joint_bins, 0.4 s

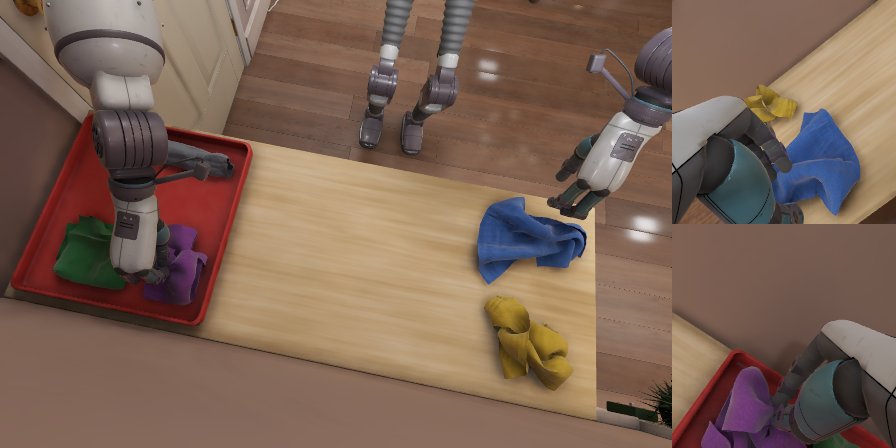R joints 123 61 -109 83 59 -37 46, 897 -496 74, 14 -6 -99, 99 -7 15, 0, tips 21 52 153, 29 69 154, 3 61 154. L joints 142 64 -124 129 53 -55 68, 645 234 118, 0 0 -100, -99 17 0, 38, tips 21 -29 153, 30 -87 154, 6 -87 155. Torso joints 399. Base. Camera 980 -177 765, -29 -1 -96, -14 99 3

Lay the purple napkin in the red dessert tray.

127 130 128 131 127 127 129 0 128 128 128 128 128 128 128 128 128 128 128 128 128 128 128 128 81 128 128 128 128 128 128 128 128 128 128 128 128 128
